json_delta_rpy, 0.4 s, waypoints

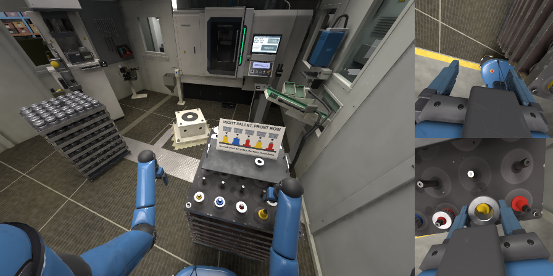R 439 -295 213, 22 -5 -97, -17 -99 1, 57. L 519 323 178, 0 0 -100, 0 -100 0, 94. Base. Camera 114 6 911, 74 5 -67, 7 -100 0

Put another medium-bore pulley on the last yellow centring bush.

{"right": {"position": {"x": -31.4, "y": 22.5, "z": -10.9}, "rotation": {"roll": 0.6, "pitch": 0.8, "yaw": 0.3}, "grip": 0.46}, "left": {"position": {"x": 0.1, "y": 0.0, "z": -0.1}}}
